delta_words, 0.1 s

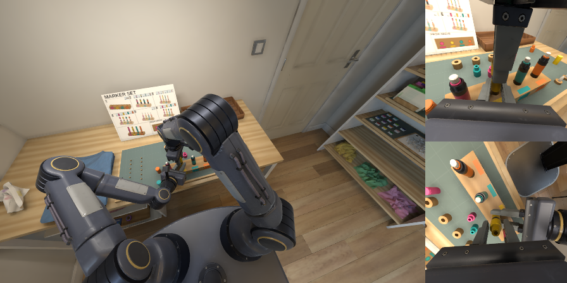R -166 626 367, 0 100 0, -15 0 -99, 33. L -166 678 367, 19 39 90, 98 0 -21, 21. Base. Camera 757, 0 79 61, 100 0 0

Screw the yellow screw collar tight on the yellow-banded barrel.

R down 1 away 1 ccw 28 L right 0 close 4 B500500500
